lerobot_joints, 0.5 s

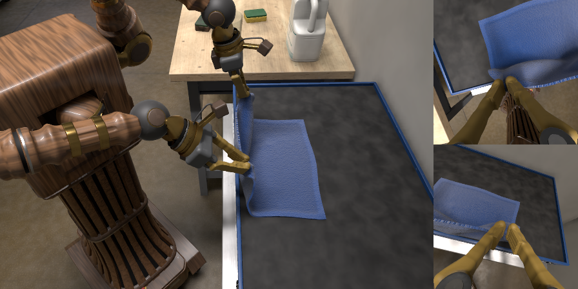R joints 116 3 74 89 73 39 -123, 528 174 1098, 54 57 -62, 73 -68 0, 3. L joints 171 -18 -26 125 25 -40 4, 374 343 1107, 21 17 -96, 68 -73 2, 3. Torso joints 385. Camera 804 -142 1613, -50 45 -74, 70 72 -3
{"right_j1.pos": 115.6, "right_j2.pos": 3.4, "right_j3.pos": 74.3, "right_j4.pos": 89.4, "right_j5.pos": 72.6, "right_j6.pos": 38.7, "right_j7.pos": -122.8, "right_grip.pos": 3, "left_j1.pos": 170.8, "left_j2.pos": -17.7, "left_j3.pos": -26.4, "left_j4.pos": 125.4, "left_j5.pos": 25.1, "left_j6.pos": -40.1, "left_j7.pos": 4.0, "left_grip.pos": 3, "t1.pos": 384.5}

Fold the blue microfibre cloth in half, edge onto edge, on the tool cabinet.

{"right_j1.pos": 102.2, "right_j2.pos": -7.5, "right_j3.pos": 71.4, "right_j4.pos": 69.5, "right_j5.pos": 57.5, "right_j6.pos": 29.0, "right_j7.pos": -119.5, "right_grip.pos": 1, "left_j1.pos": 156.1, "left_j2.pos": -7.7, "left_j3.pos": -26.4, "left_j4.pos": 121.5, "left_j5.pos": 26.8, "left_j6.pos": -16.8, "left_j7.pos": 0.7, "left_grip.pos": 2, "t1.pos": 383.9}
